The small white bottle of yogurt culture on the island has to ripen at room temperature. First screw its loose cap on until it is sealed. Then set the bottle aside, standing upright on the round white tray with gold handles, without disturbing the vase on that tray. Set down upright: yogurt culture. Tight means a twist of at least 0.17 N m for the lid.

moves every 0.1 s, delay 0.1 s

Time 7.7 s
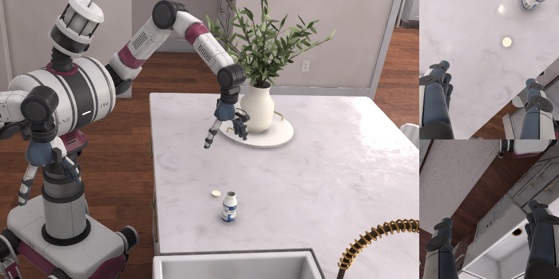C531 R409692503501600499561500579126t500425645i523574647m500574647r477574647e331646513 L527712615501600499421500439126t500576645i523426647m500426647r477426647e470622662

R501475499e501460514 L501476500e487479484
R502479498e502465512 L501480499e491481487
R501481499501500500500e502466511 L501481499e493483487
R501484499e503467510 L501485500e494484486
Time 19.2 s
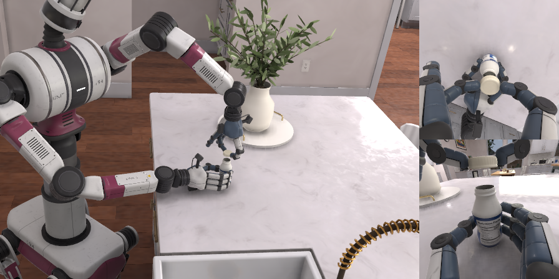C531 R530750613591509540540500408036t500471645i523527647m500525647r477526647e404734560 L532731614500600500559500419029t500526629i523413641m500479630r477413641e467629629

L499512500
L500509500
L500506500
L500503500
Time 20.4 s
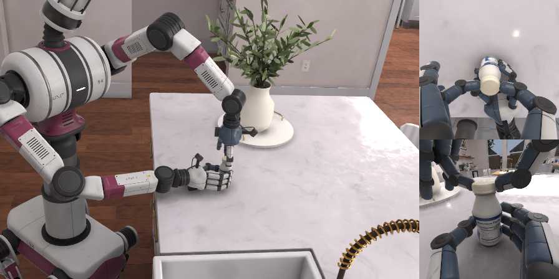C531 R530750614591509540540500408036t500471645i523527647m500525647r477526647e404734560 L531737614500600501487501401027t500525628i523415642m500480630r477415642e473630635

L501502500499551500500
L500501500500551501500r500503501
L501501500500551501500i500502501r500503501
L501502500500552500500
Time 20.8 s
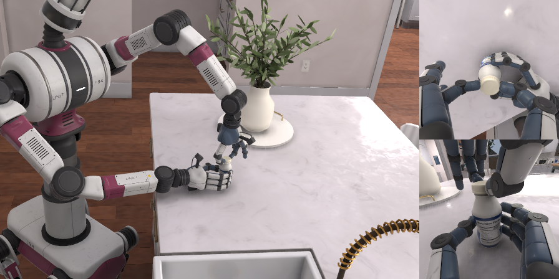C531 R530750614591509540540500408036t500471645i523526647m500525647r477526647e404734560 L532737614500600501423500436027t500525629i523421644m500480630r477419644e478628643

L501502500499552500500r500503501
L501501500500551500500
L501501500500551500500
L501502500500551500500
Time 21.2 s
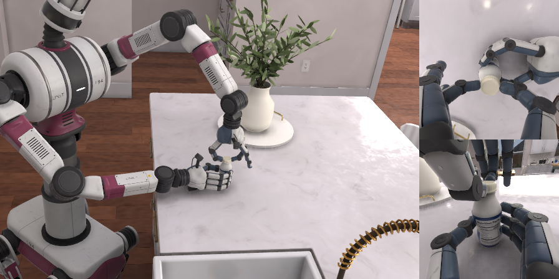C531 R530750614591509540540500408036t500471645i523526647m500525647r477526647e404734560 L532737614500600500400500497027t500525629i523422645m500480630r477422645e481629649

L501502500500551501500
L501501500500552501500
L501502500500552500500
L500502500500551500500
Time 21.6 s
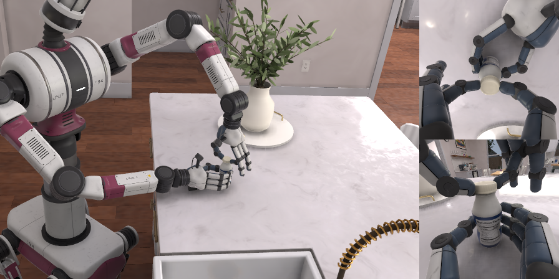C531 R530750614591509540540500408036t500471645i523527647m500525647r477526647e405734560 L532737613500600500432500573027t500525629i523422645m500480630r477422645e487631658

L500502500500551500500
L500502500500551501500
L501502500500540501500
L501501501500520500500
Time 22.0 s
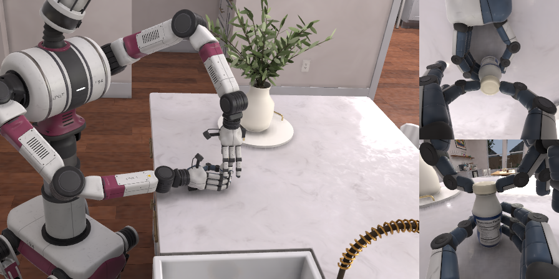C531 R530750614591509539540500408036t500471645i523527647m500525647r477526647e404734560 L531737613500600500494500600027t500525629i523422645m500480630r477422645e491634664

L501501500500506500500
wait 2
Rt500509498i500494498m500495498r500495498 Lt500493497m500510496
Rt500517495i500489497m500491497r500491497 Lt500498499m500504499
Rt500526490i500484495m500486496r500486496 Lt500501500m500499500
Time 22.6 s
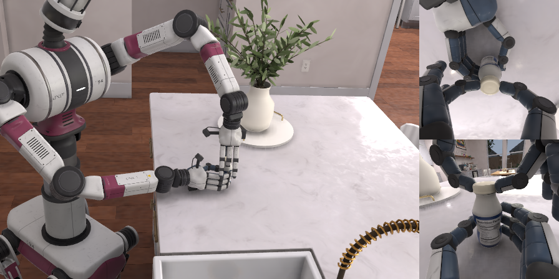C531 R531750613591509540540500408035t500472645i523526647m500524646r477526646e405734560 L531737613500600500499500600028t500525629i523422645m500479630r477422645e491634664

Rt500527489m500486496r500486496 Lt500502500m500498500
Rt500527489i500483495m500485496r500485496 Lt500503500m500497500
Lt500504500m500497500
Rr500484496 L500501500t500508501i500488494m500491500r500489494
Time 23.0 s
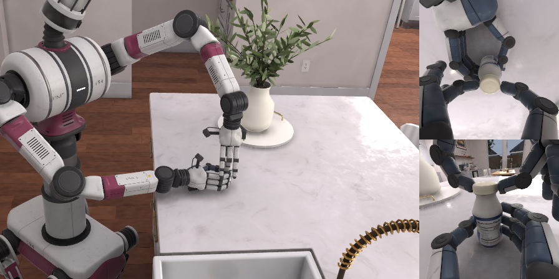C531 R530750614591509540540500408033t500473644i523526647m500524646r477525646e404734560 L532738613500600500499500600033t500527629i523422645m500476630r477422645e491634664

Lt500505500i500486492m500493500r500486492
Lt500503500i500486492r500482490
Li500487491r500486491
L500499500i500489492r500490493
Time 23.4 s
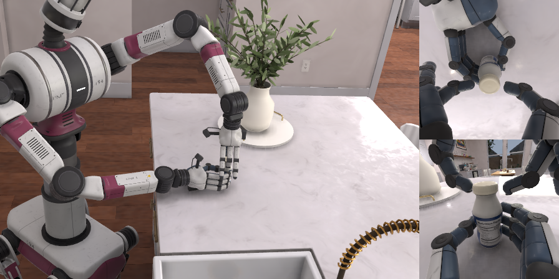C531 R530750614591509540540500408033t500473644i523526647m500524646r477525647e404734560 L532738613500600500499500600045t500532629i523408637m500469630r477406636e491634664

L500497502i500492493r500495495
L500494504
L500493505r500496496
L500493504i500496496r500498498
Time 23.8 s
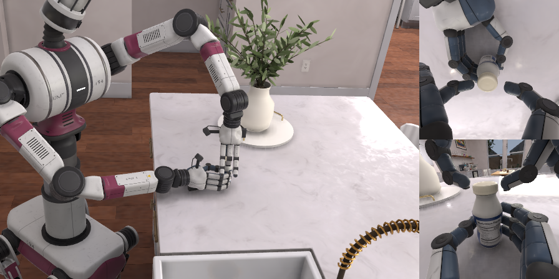C531 R530750614591509540540500408033t500473644i523526647m500524646r477525647e404734560 L532736615500600500499500600046t500533629i523401633m500469630r477402633e490632666

L500496502i500496496
L500498501i500496496
Lr500495496
hold
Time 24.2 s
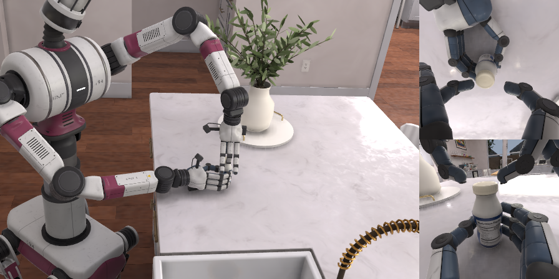C531 R530750614591509540540500408033t500473644i523526647m500524646r477525647e404734560 L532735615500600500499500600046t500533629i523402633m500469630r477403634e490632666

Lr500497497
Lt500502502i500497497m500498502r500501500
Lt500509510i500504502m500489510r500507505
Lt500525517i500512508m500474516r500512508
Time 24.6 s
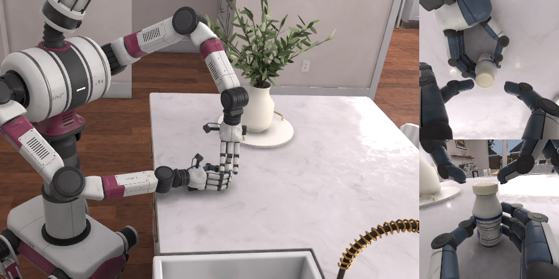C531 R530750614591509540540500408033t500473644i523526647m500524646r477525647e404734560 L532735615500600500499500600048t500534630i523403634m500468632r477403634e490632666

Lt500532515i500518510m500468514r500517509
Lt500530508i500513507m500473507r500512506
hold
Lt500513498i500506501m500491499r500505501
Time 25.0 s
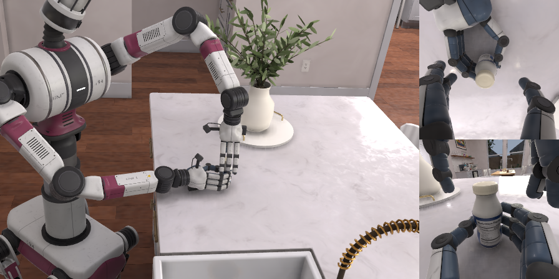C531 R530750614591509540540500408033t500473644i523526647m500524646r477525647e404734560 L532735615500600500499500600116t500567646i523421645m500433647r477422645e490632666

Li500504501m500495499r500504501
Lt500504499
L500500500500495500500t500491500i500509501m500509500r500509501
L500500500499486500500t500488500i500513500m500512500r500513500
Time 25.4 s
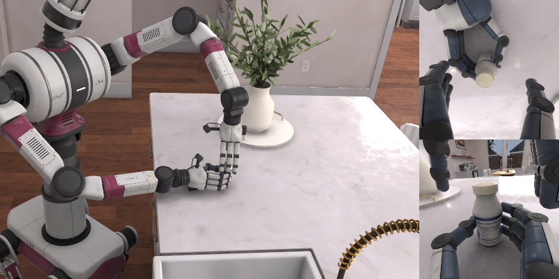C531 R530750614591509540540500408033t500473644i523526647m500524646r477525647e404734560 L532735615500600500498500600126t500575645i523426646m500427647r477426646e490632666

L500500499499480500500t500489500m500511500r500512500
L499500498500478500500t500492499i500510499m500510499r500510499
L500500499500478500500t500493500i500511500m500511500r500511500
L500500499500478500500t500494500i500512500m500511500r500512500
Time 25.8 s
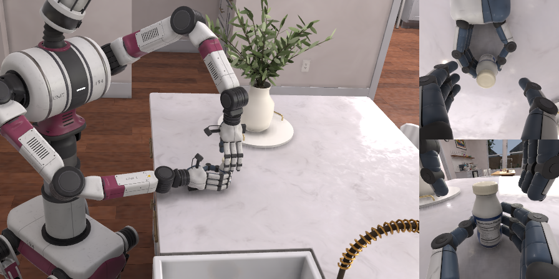C531 R530750613591509540540500408033t500473644i523526647m500524646r477525647e404734560 L531735615500600500466500594099t500561645i523443647m500444647r477443647e488630663

L499500499500478500500t500493500i500512500m500512500r500512500
L499500499500478500500t500493499i500512500m500512500r500512500
L499500499500478500500t500492499i500512500m500512500r500512500
L500500499500478500500t500492499i500512500m500512500r500512500
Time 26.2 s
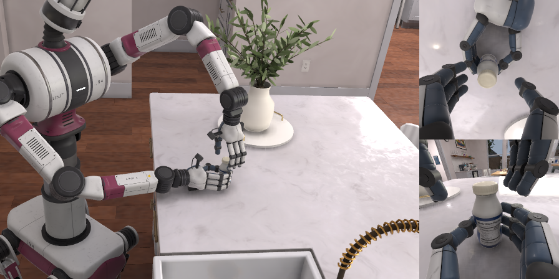C531 R530750613591509540540500408033t500473644i523526647m500524646r477525647e404734560 L531735615500600499438500578077t500553645i523458647m500458647r477458647e486628660

L500500499500478500500t500491500i500505500m500505500r500505500
L500500499500479500500t500490500i500505500m500505500r500505500e497499495
L499500499500479500500t500489500i500504500m500503500r500503500
L499500499500478500500t500489500r500503500
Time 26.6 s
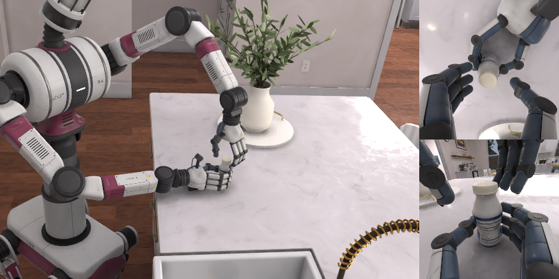C531 R530750614591509540540500408033t500473644i523526647m500524646r477525647e404734560 L531735614500600500417500555060t500543645i523465647m500465647r477465647e484628657

L500500499500478500500t500497500m500503500r500503500
L500500499500478500500t500489499i500507499m500507499r500508499
L500500499500478500500t500498500i500501500m500501500r500501500
L499500499500478500500t500488498i500505499m500505499r500505499
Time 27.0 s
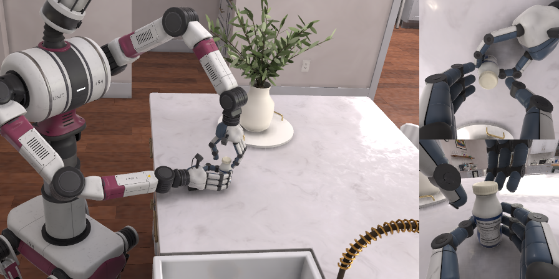C531 R530750614591509540540500408033t500473644i523526647m500524646r477525647e404734560 L531735614500600499404500529048t500536645i523469646m500470646r477470646e483627654

L499500499500478500500t500500501i500497500m500497500r500497500
L499500500500478500500t500501500
L500500499500478500500
L500500499500478500500t500502500
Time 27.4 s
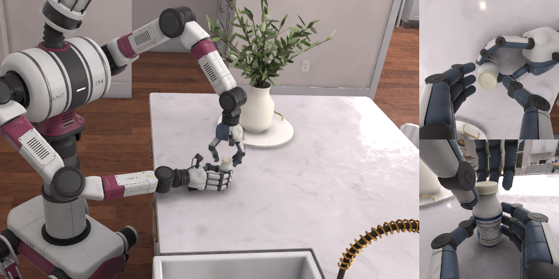C531 R530750614591509540540500408033t500473644i523526647m500524646r477525647e404734560 L530735614500600500400500493048t500534645i523468646m500468646r477468646e480626649

L499500499500479500500
L499500499500479500500
L500500499500478500500
L500501499500478501500
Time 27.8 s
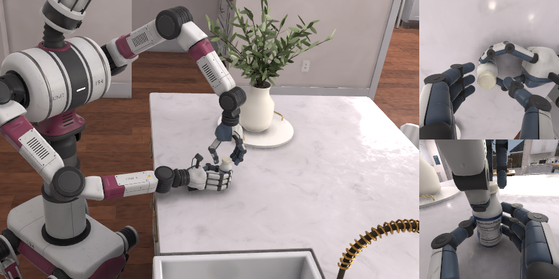C531 R530750614591509540540500408033t500473644i523526647m500524646r477525647e404734560 L530734613500600500406500466049t500534645i523467646m500468646r477468646e478626646

L499500499500478500500
L499500499500478500500
L500500499500483500500
hold
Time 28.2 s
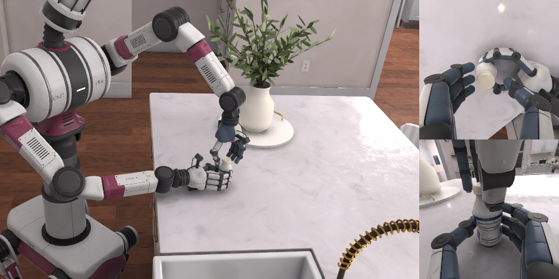C531 R530750613591509540540500408033t500473644i523526647m500524646r477525647e404734560 L530735613500600499423500437049t500534645i523467646m500468646r477468646e475626642

L500500500500498500500
hold
L500500500
Lt500496500i500504500m500504500r500504500
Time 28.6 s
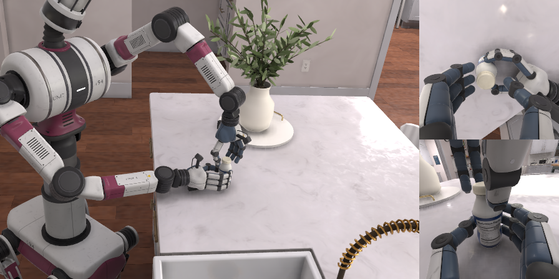C531 R530750613591509540540500408033t500473644i523526647m500524646r477525647e404734560 L530735613500600499424500435049t500534645i523467646m500468646r477468646e475626642

L501500500t500495500
L501499500i500504500m500505500r500504500
Lt500495500i500504500m500504500r500504500
Lt500495500i500504500m500504500r500504500
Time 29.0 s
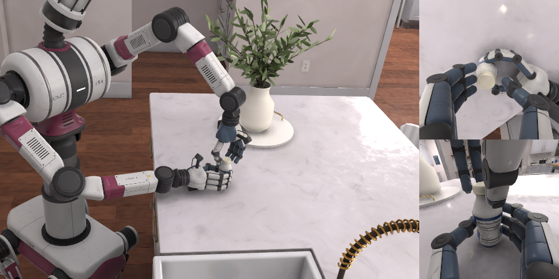C531 R530750613591509540540500408033t500473644i523526647m500524646r477525647e404734560 L530734613500600499424500435040t500530645i523471646m500472646r477472646e475626642

Lt500495500i500504500m500505500r500504500
Lt500495500i500504500m500499500r500504500
Lt500495500i500504500r500504500
L500500499500501500500t500495500i500504500r500504500
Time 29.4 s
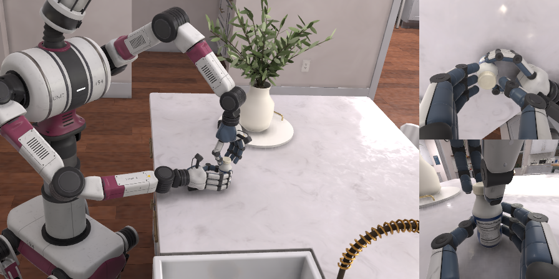C531 R530750613591509540540500408033t500473644i523526647m500524646r477525647e404734560 L530734613500600499424500435035t500524645i523476646m500472647r477477646e475626642

L500500500500504500500t500495500i500504500r500504500
L500500500500509500500t500496500i500504500r500504500
L500500501500514500500t500496500i500504500r500504500
L500500501500517500500t500495500i500504500r500504500
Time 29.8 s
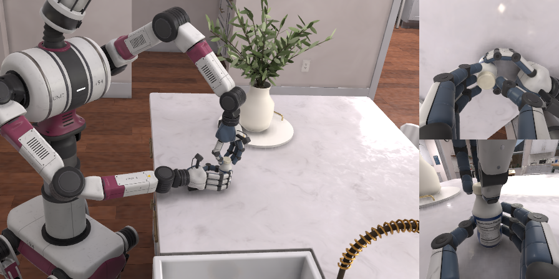C531 R530750614591509540540500408033t500473644i523526647m500524646r477525647e404734560 L530734613500600499417500445031t500520645i523481646m500471647r477481646e476626643

L499500501500519500500t500501500i500504500r500504500
L499500501500519500500t500501500i500504500r500504500
L500500501500519500500i500504500r500504500
L500500501500519500500i500504500r500504500
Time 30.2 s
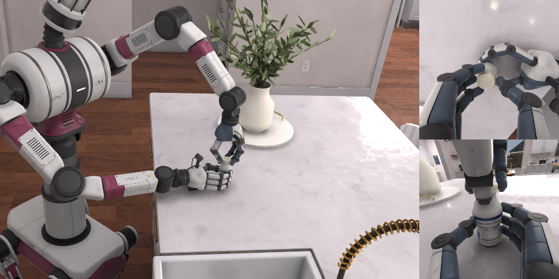C531 R530750614591509540540500408033t500473644i523526647m500524646r477525647e404734560 L530734613500600500405500470032t500521645i523485646m500471647r477486646e478626646

L500500501500519500500i500504500r500504500
L500500501500519500500i500504500r500504500e507500511
L500500501500519500500i500504500r500504500
L500501501500519500500i500504500r500504500
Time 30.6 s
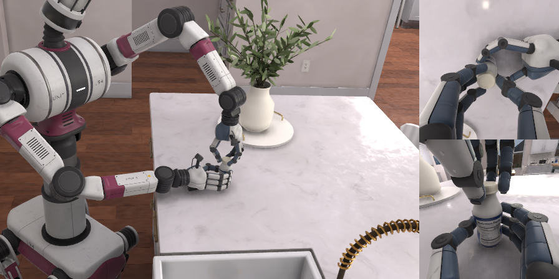C531 R530750613591509540540500408033t500473644i523526647m500524646r477525647e404734560 L530734613500600500400500494032t500521645i523489646m500471647r477489646e479626649

L500501501500519500500i500505500r500504500
L500500501500519500500i500505500r500504500
L501500501500519500500i500506499r500504500
L500500501500519500500t500490496i500505497m500505499r500503498
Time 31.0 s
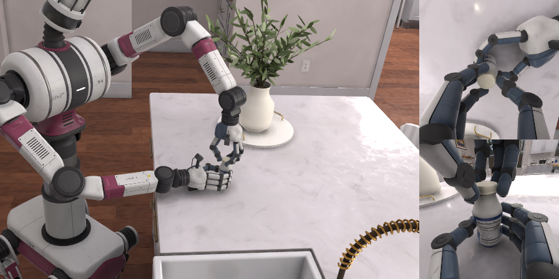C531 R530750614591509540540500408033t500473644i523526647m500524646r477525647e404734560 L530734614500600500402500521032t500521645i523491647m500471647r477494646e481626652

L500500501500519500500t500480492i500509495m500510498r500507496
L500500501500519500500t500473487i500513493m500514496r500510494
L501500501500519500500m500515496r500510495
L501499501500519500500i500508497m500519495
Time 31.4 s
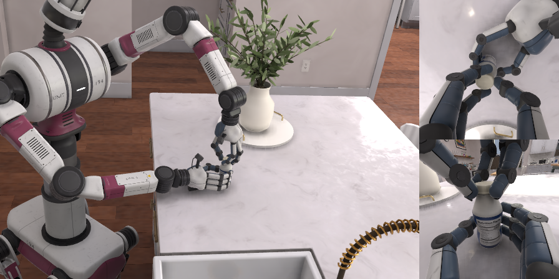C531 R531750613591509539540500408033t500473644i523526647m500524646r477525647e404734560 L530735614500600500414500551027t500514643i523502642m500469647r477502642e484627656

L502499501500519500500t500480490i500504499m500523494r500502500
L502499500500519500500i500501500m500525493r500498502
L501499500500519500500i500501500m500526492
Rt500526491i500482494m500485495r500485495 L501499500500519500500
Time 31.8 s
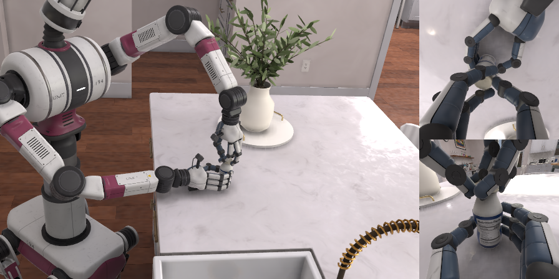C531 R531750613591509539540501408033t500473644i523526647m500524646r477525647e405734560 L530734615500600500431500572026t500513643i523505641m500468647r477504642e485628659

L502499500500519500500
L502499500500519500500
L501499499500519500500
L501499499500519500500
